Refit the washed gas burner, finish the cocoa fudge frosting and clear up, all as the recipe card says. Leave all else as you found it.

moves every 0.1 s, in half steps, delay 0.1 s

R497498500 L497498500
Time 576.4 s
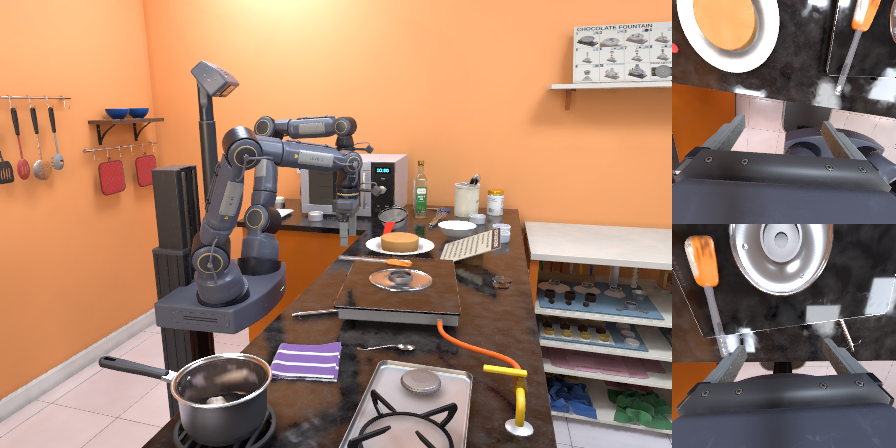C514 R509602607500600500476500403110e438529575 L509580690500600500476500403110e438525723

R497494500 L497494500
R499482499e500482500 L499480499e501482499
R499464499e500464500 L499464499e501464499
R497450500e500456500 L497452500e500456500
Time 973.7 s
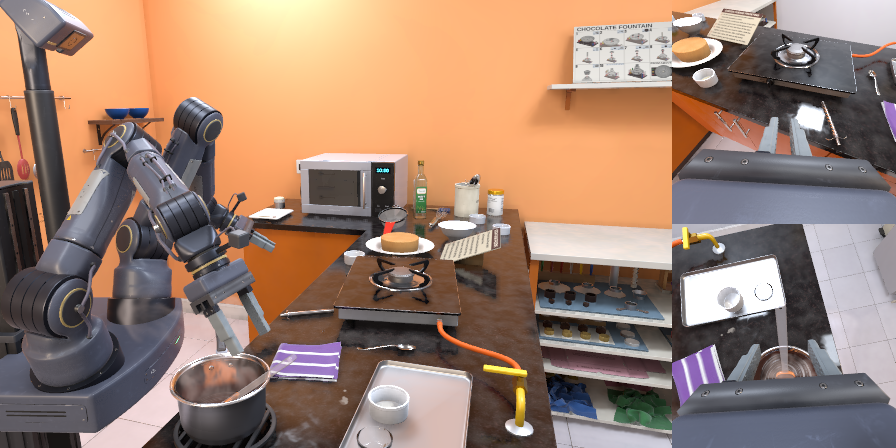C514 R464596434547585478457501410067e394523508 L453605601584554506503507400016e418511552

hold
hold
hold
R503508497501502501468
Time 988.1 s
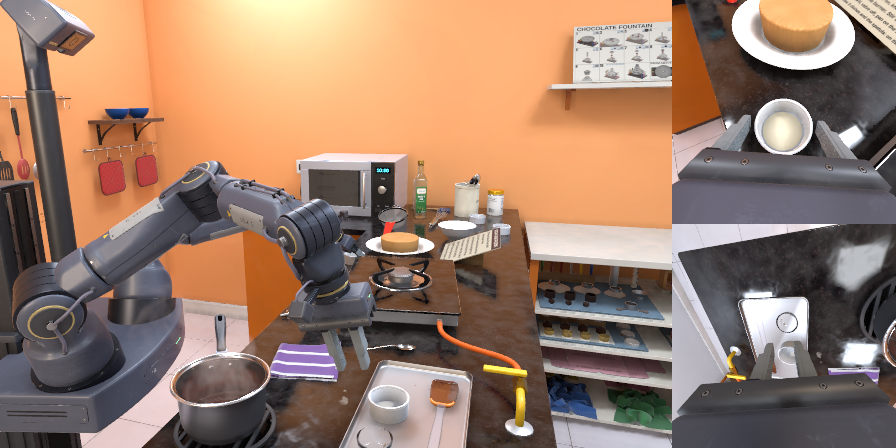C514 R505600422527596510408522531028e440540477 L517639682553571547566500425094e453570588

hold
hold
L497496497
hold
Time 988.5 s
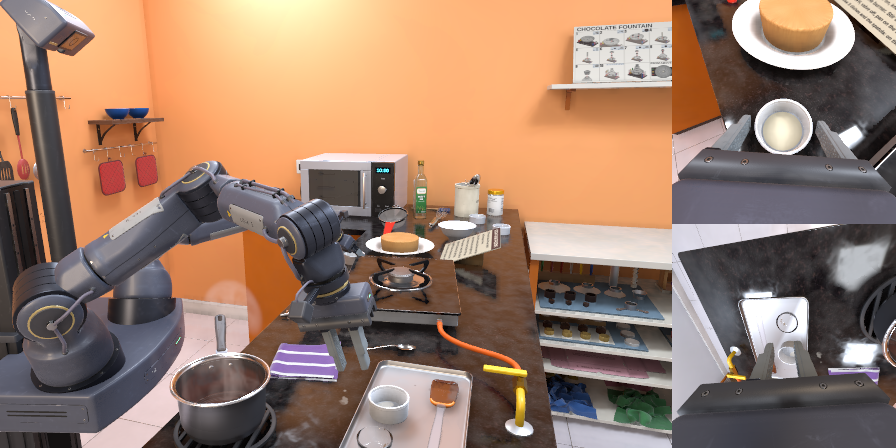C514 R505600422527596510408522531028e440540477 L517638682553571547566500425094e453570588

hold
hold
L499496499499500499494
hold
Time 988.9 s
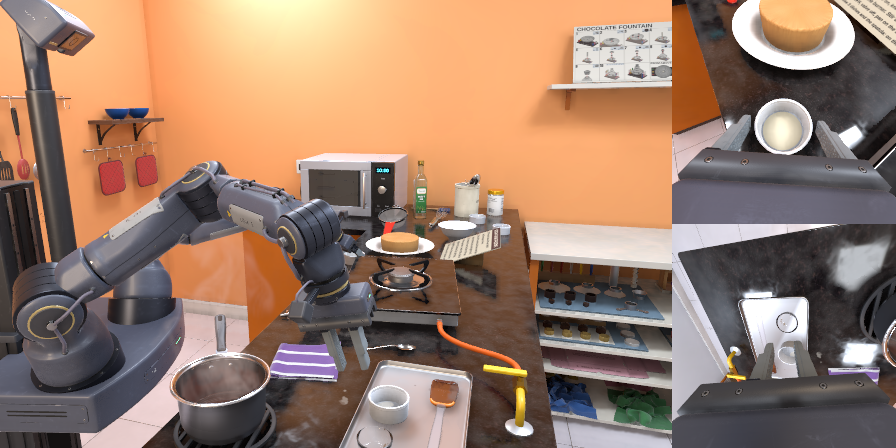C514 R505600422527596510408522531028e440540477 L517638681553571547566500425094e453570587

L496496499
hold
L497496497501500499494
hold
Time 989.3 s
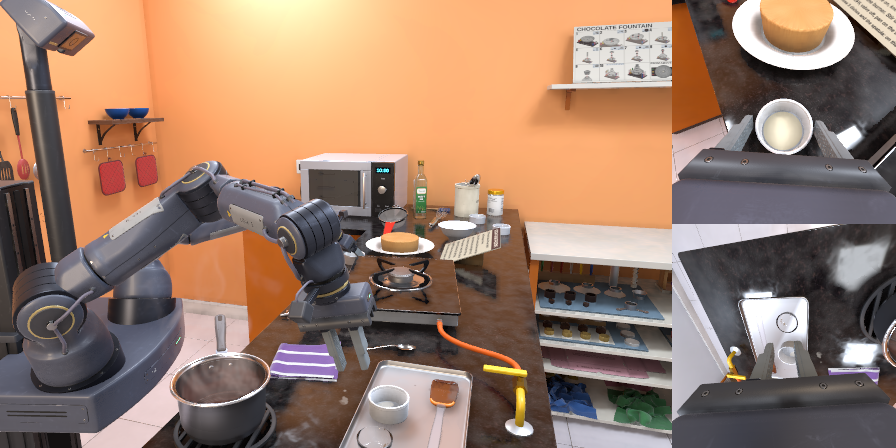C514 R505600422527596510408522531028e440540477 L517638682553571547566499425082e453570588

L499498499500500500494
hold
L497498497501500501494
L497496497
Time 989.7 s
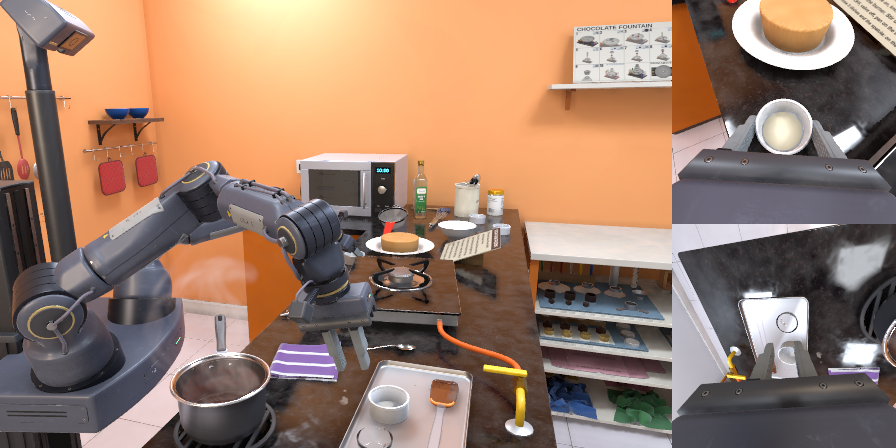C514 R505600422527596510408522531028e440540477 L517638682553571547566499425075e453570588

hold
hold
L499488499500500500494
L499470499
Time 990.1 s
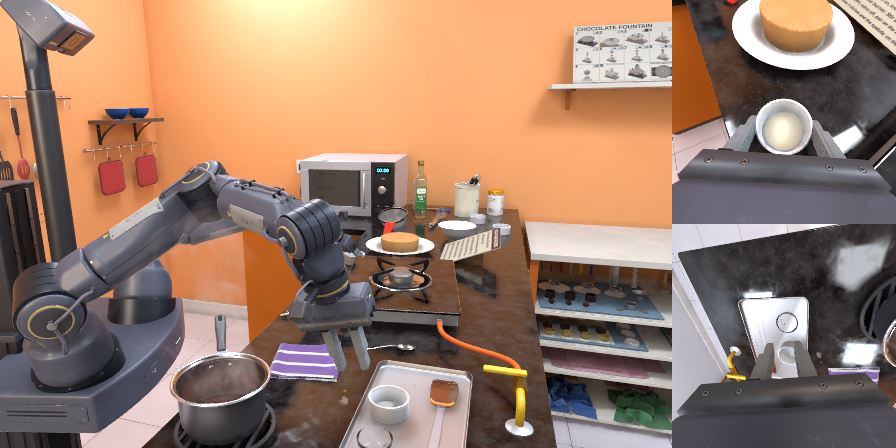C514 R505600422527596510408522531028e440540477 L517638681553571547566500425074e453570587

L499446499
L497426497500504497500
L497412492500512497500e490454496
R497498497 L496410480500522500500
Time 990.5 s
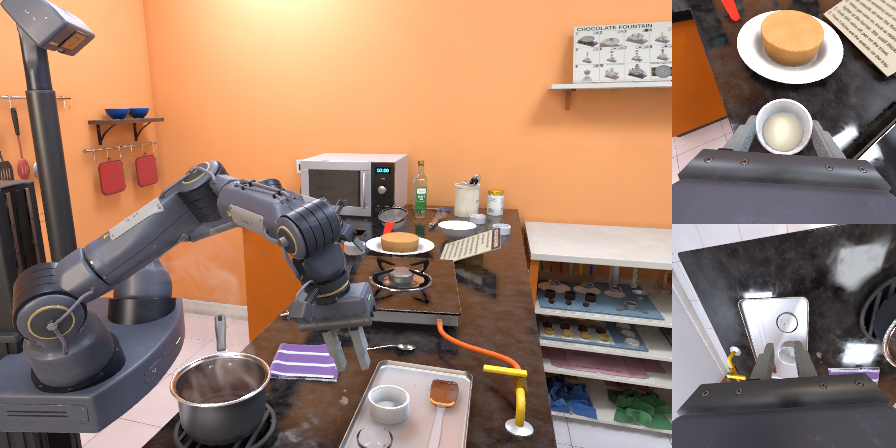C514 R505600422527596510408522531028e440540477 L517626681555570546565499424074e452564587

L495424458500528500500
L492448431500530500500
L488470409500530500500e486434455
L485484395500530500500e486438450
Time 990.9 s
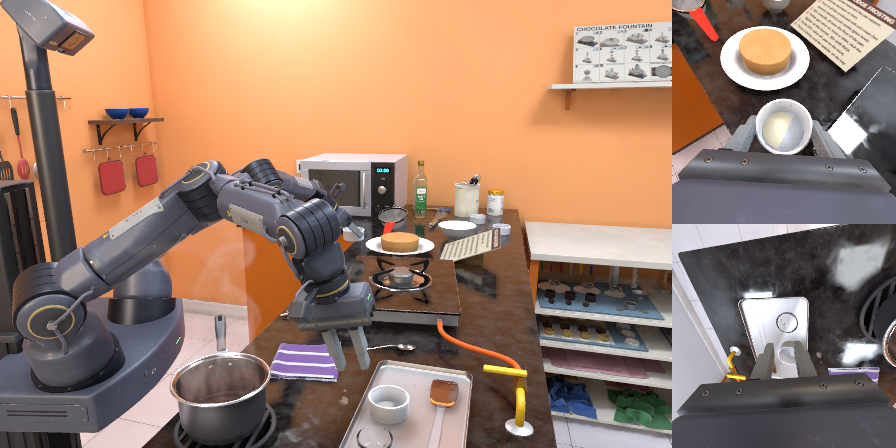C514 R505600422527596510408522531028e440540477 L516613671563570534548500412074e448550584

L482492389500530500500
L482498386500530500500
L483498382500530500500e475448456
L483498382500530500500e475454456
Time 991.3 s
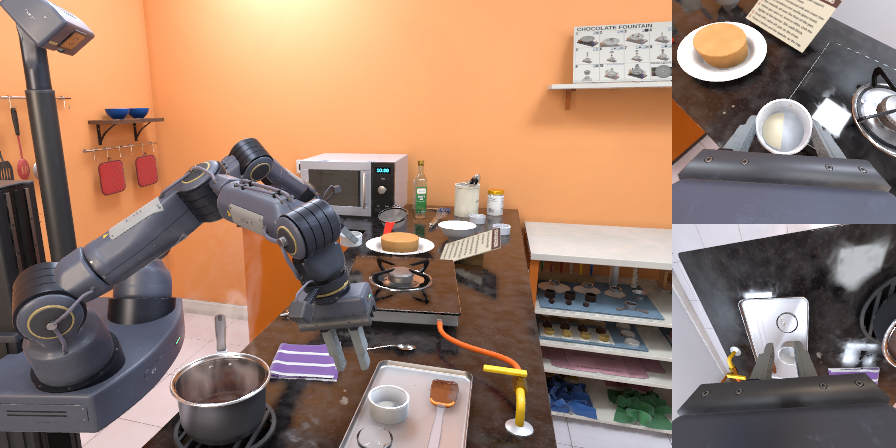C514 R505600421527596510408522531028e440540477 L513612647569570520528500404074e444536573

L481498381500532500500e473456459
L480498382499532501500e471460463
L480500385499530501500e471464466
L480500382500530500500e469466466
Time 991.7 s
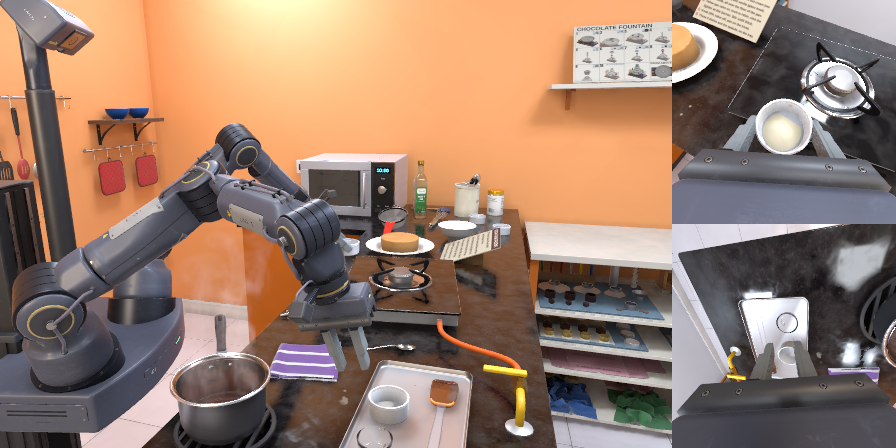C514 R505600421527596510408522531028e440540477 L509612622571570504505500400074e437526565

L480498382500532500500e470470467
L480498382500532500500e472472469
L479498386500530500500e472476472
L479498384500530500500e472478472
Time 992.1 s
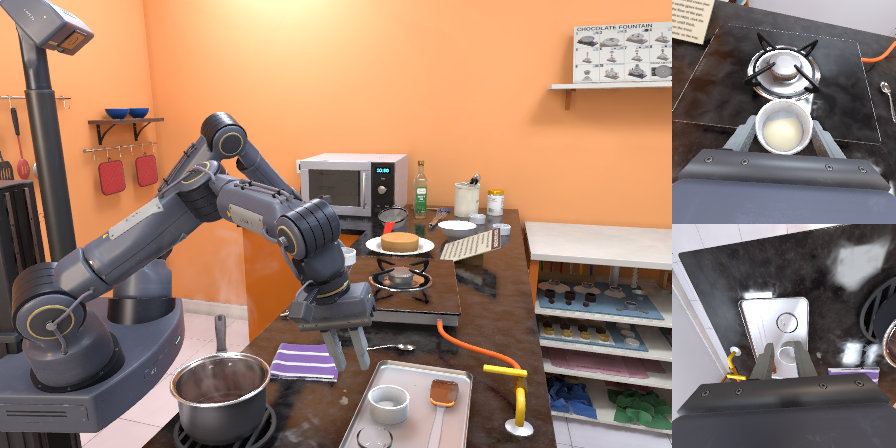C514 R505599421527596510408522531028e440540477 L505612598570570488483500401074e430519558

L480498382500532500500e473480470
L482500386500530500500e479486473
L487502389500530500500e484490472
L493502386500532500500e491496468
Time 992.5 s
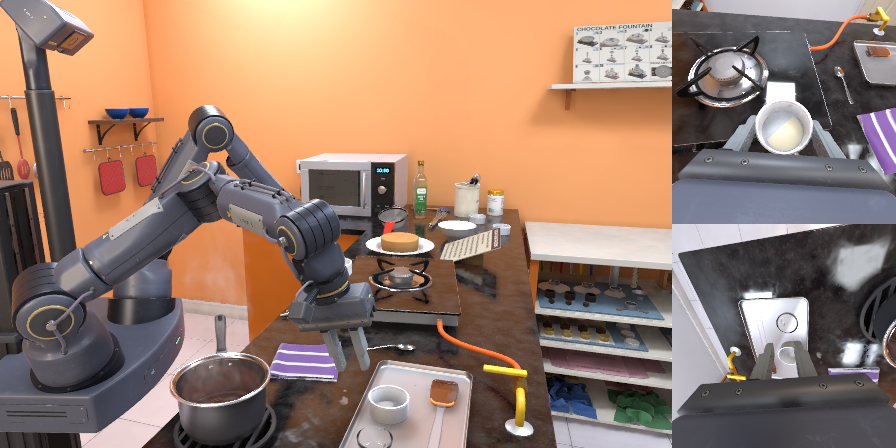C514 R505600421527596510408522531028e440540477 L501612573566570473461500408074e424515552

L502506388500530500500e501504466
L510508388500530500500e510512466
L519510393500532500500e521518465
L527514395500532500500e528526463
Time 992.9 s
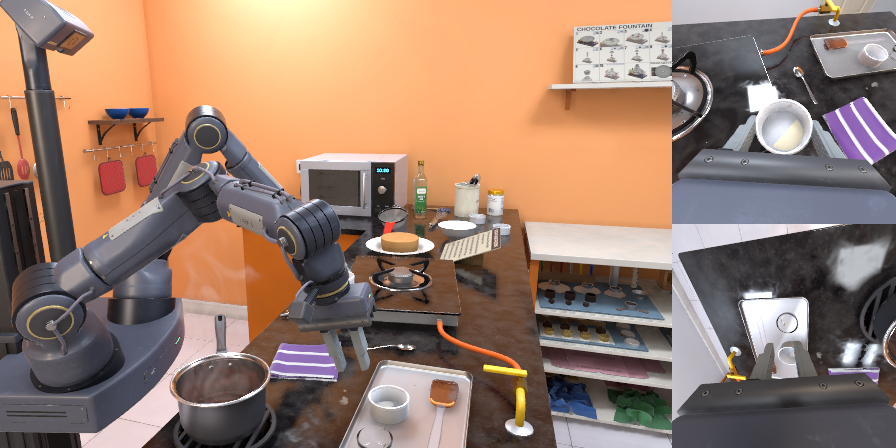C514 R505600421527596510408522531028e440540477 L503614549558570459442501419074e423515545

L536516395500530500500e534534463
L538518399500530500500e536540463
L542518397499530499500e539546463
L542520400499530499500e541550464
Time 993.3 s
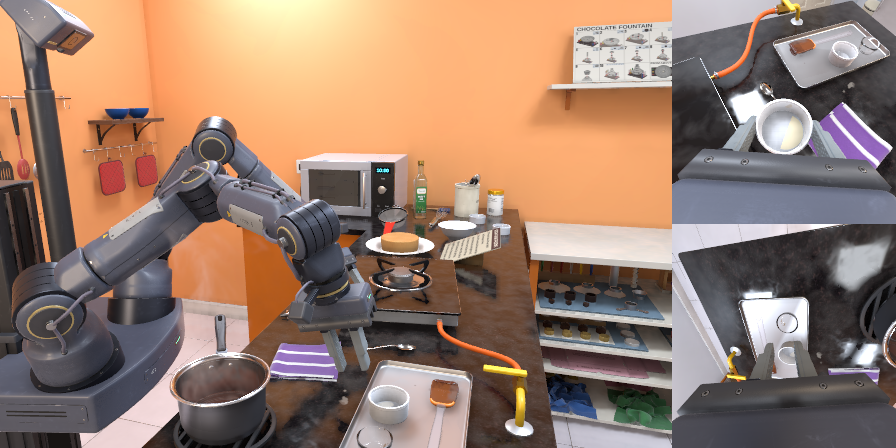C514 R505600421527596510408522531028e440540477 L511618527546571447424500435074e430521537

L540518399500530500500e539554466
L541518402500530500500e538558467
L542518403499530499500e540564468
L543518402499530499500
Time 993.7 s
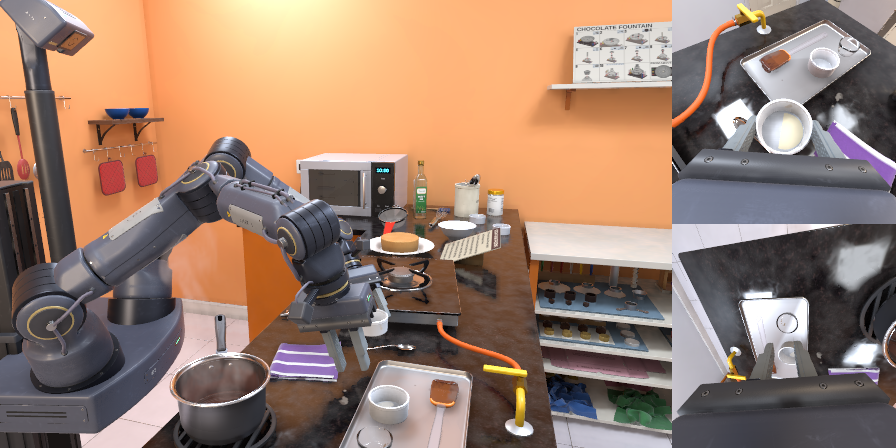C514 R505600421527596510408522531028e440540477 L520622505533571437411500454074e438532529

L541518402499528499500
L541520405501528499500
L534528420500524497500
L523544448499516499500
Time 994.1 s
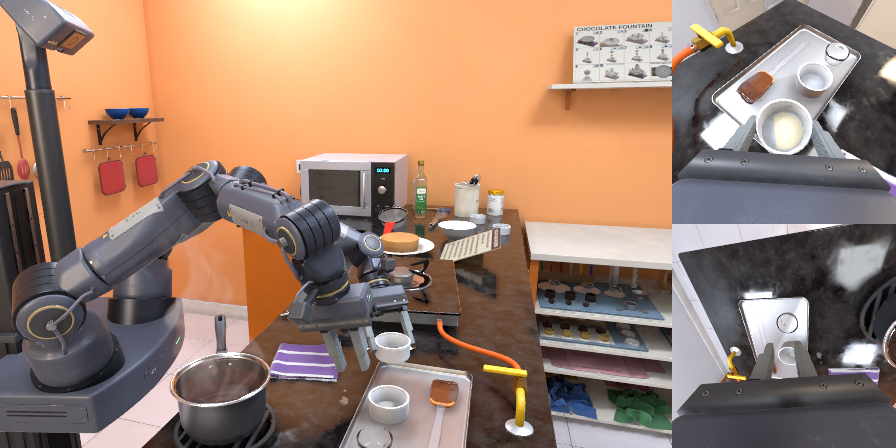C514 R505600421527596510408522531028e440540477 L529627484519571432403501474074e446548524

L512546475499508499500
L502536491e515544495
L500518500
L499508501500500500500
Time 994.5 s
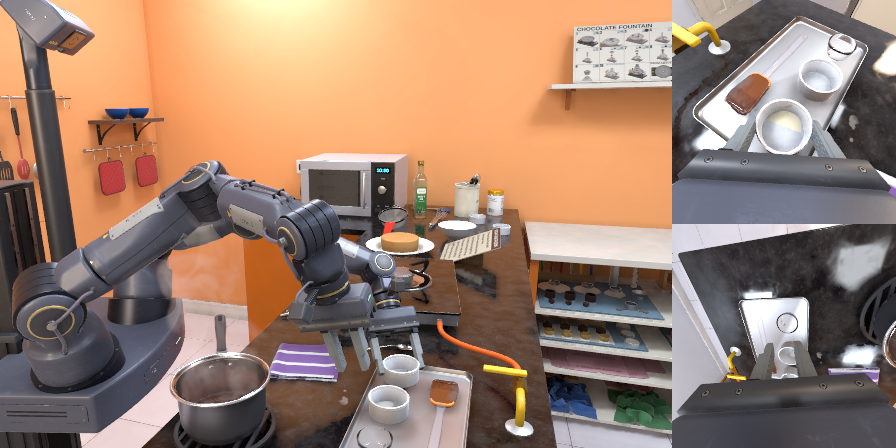C514 R505600421527596510408522531028e440540477 L532636479515571431402501479074e451561523

hold
L497498503
hold
hold
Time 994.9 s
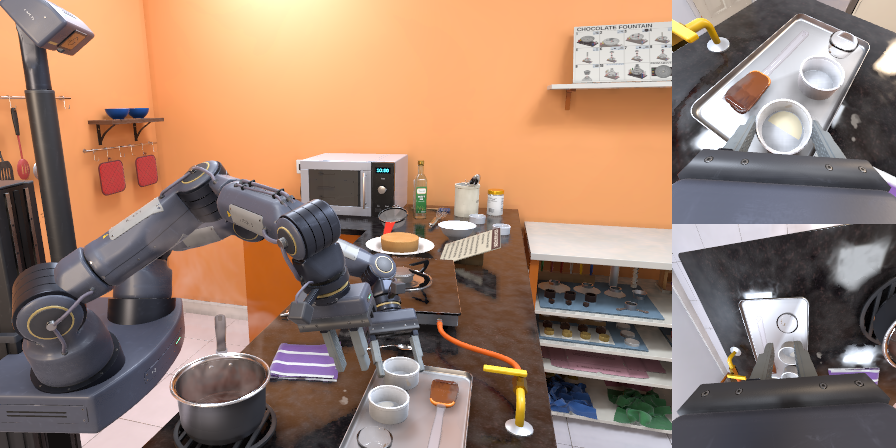C514 R505600421527596510408522531028e440540477 L532637479515571431402501479074e451562523

hold
hold
L497498500500500500511
hold
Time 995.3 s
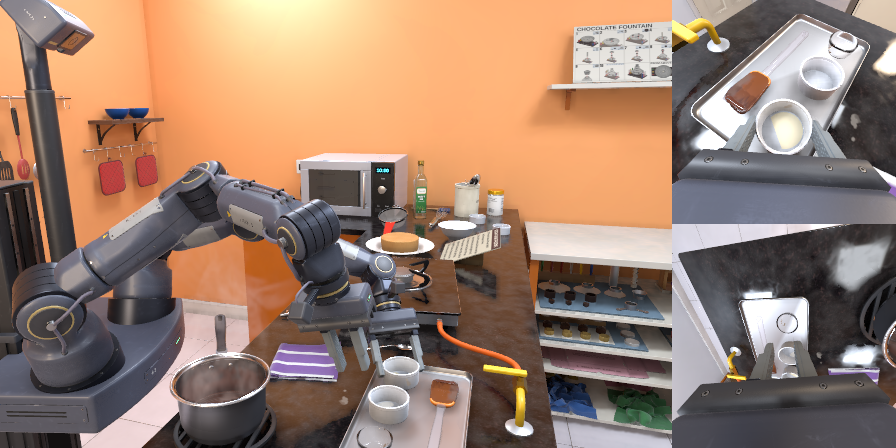C514 R505600421527596510408522531028e440540477 L532637479515571431402501479074e451562523

hold
hold
hold
hold
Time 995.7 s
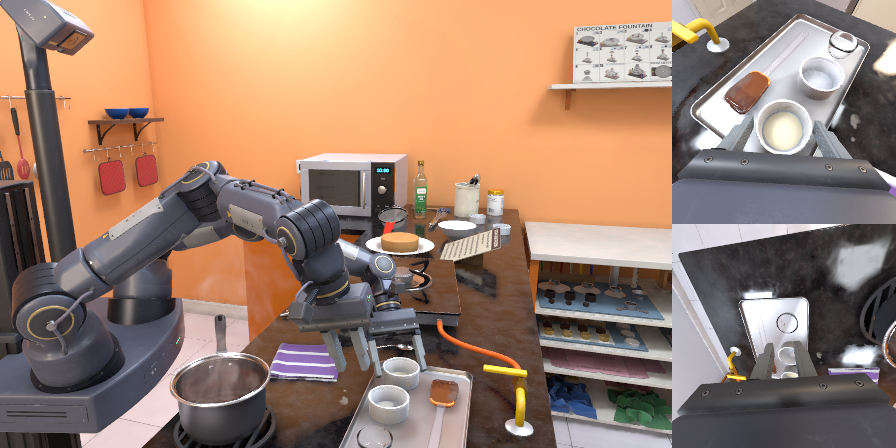C514 R505600421527596510408522531028e440540477 L532637479515571431402501479085e451562522

hold
L497486503
L497470506
L496446507
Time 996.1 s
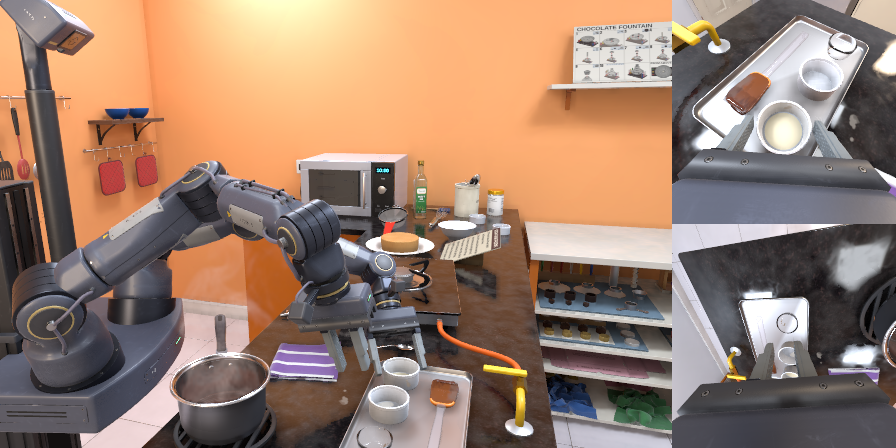C514 R505600421527596510408522531028e440540477 L532635479515571431402501479085e451562523

L495426509
L495416512
L494414513
L495418512e485466505
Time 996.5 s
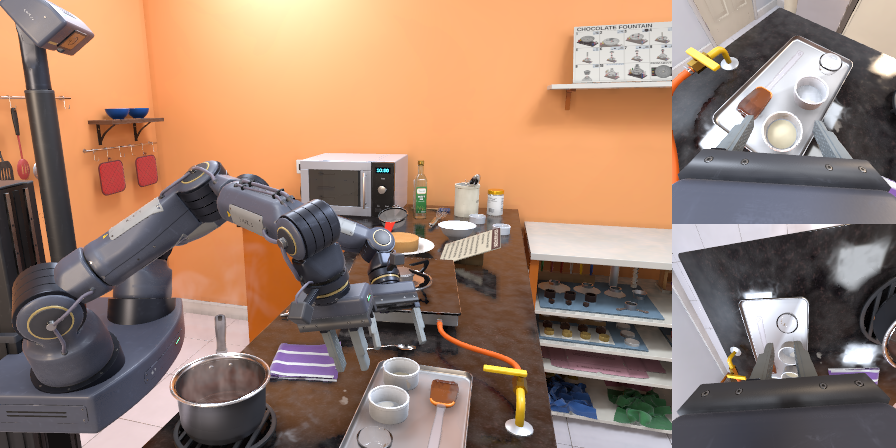C514 R505600421527596510408522531028e440540477 L531620481515571431402501479085e449553524

L496416510e486470504
L496432510e489478506
L496450507
L496474504
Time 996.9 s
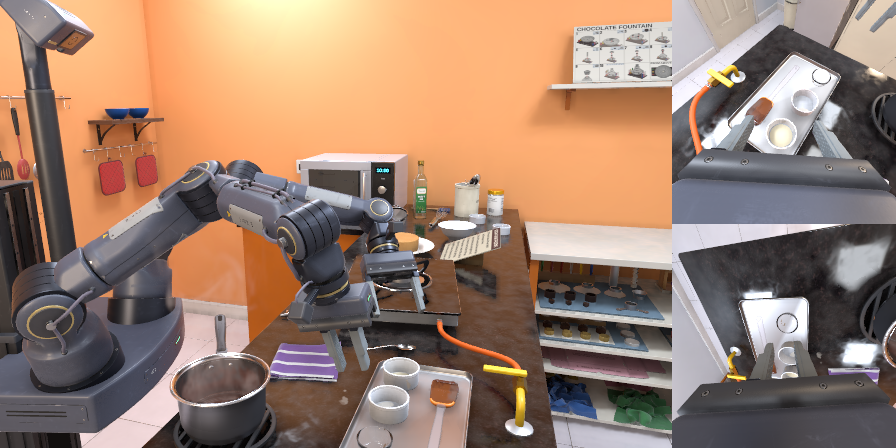C514 R505600421527596510408522531028e440540477 L530604483515571431402501479085e445545525

hold
hold
L497498500
hold
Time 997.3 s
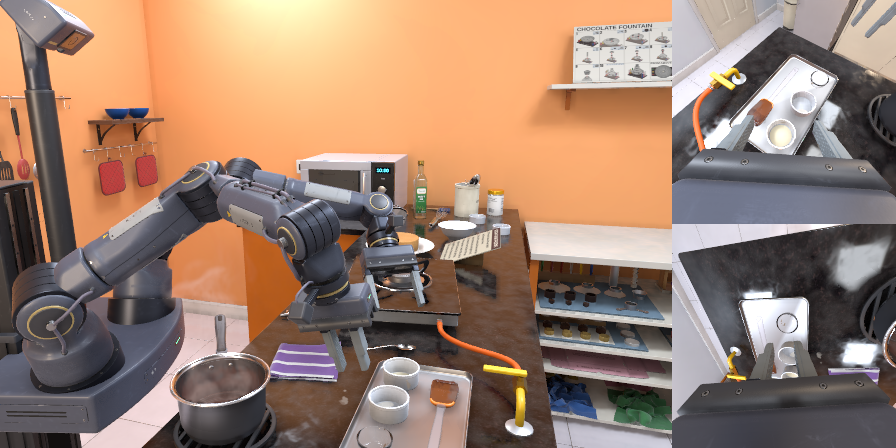C514 R505600421527596510408522531028e440540477 L530602483515571431402501479085e445544525

hold
hold
L497500503
hold
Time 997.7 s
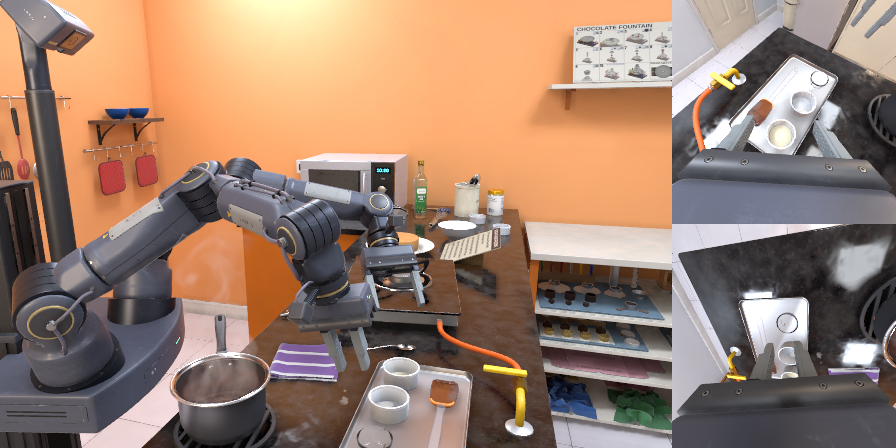C514 R505600421527596510408522531028e440540477 L530602483515571431402501479085e445544525

hold
hold
hold
hold
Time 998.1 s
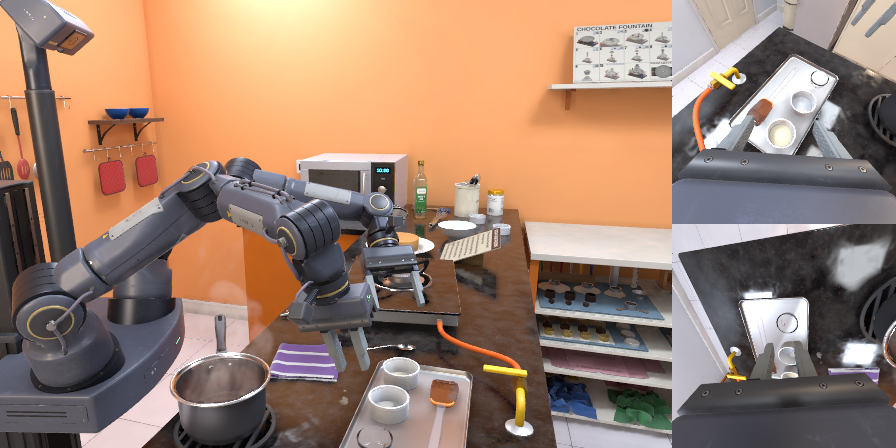C514 R505600421527596510408522531028e440540477 L530602483515571431402500479085e445544526

hold
hold
hold
hold
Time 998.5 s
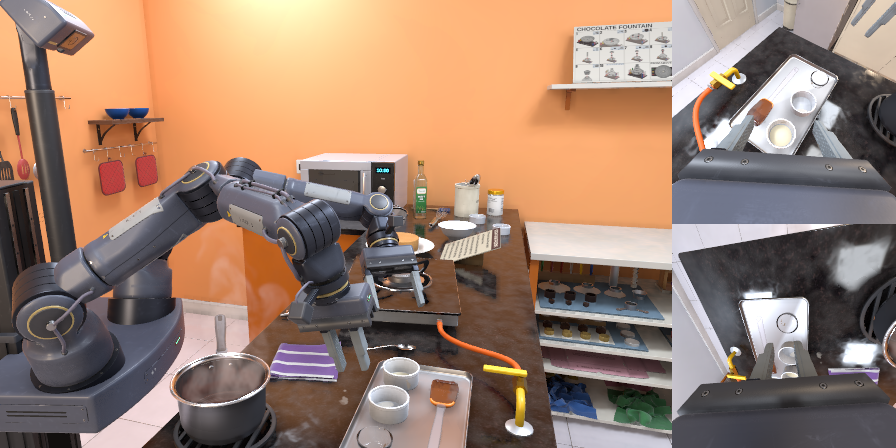C514 R505600421527596510408522531028e440540477 L530602483515571431402500479085e445544526

hold
hold
hold
hold
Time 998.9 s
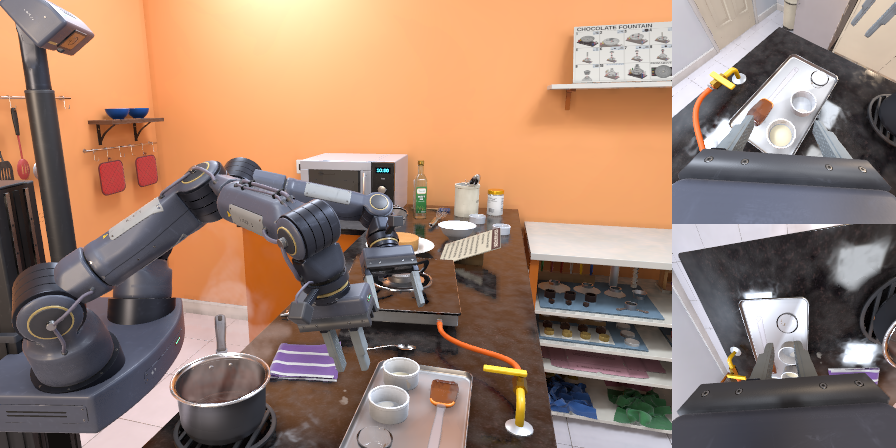C514 R505600421527596510408522531028e440540477 L530602483515571431402500479085e445544526

hold
hold
hold
hold
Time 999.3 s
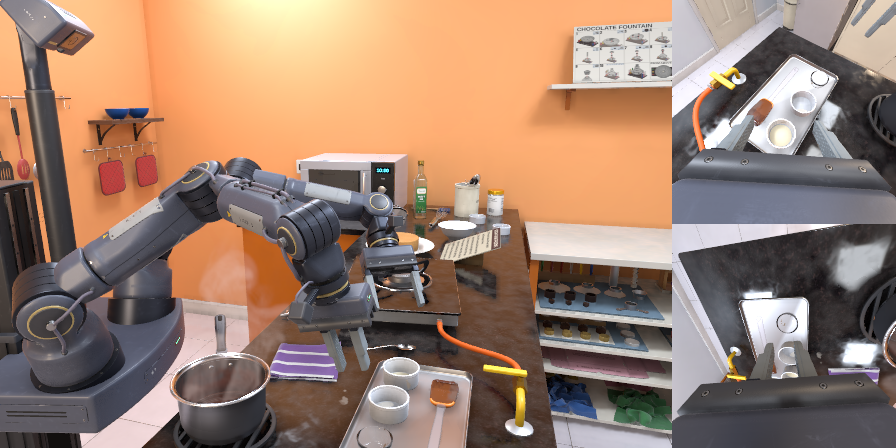C514 R505600421527596510408522531028e440540477 L530602483515571431402500479085e445544526

done
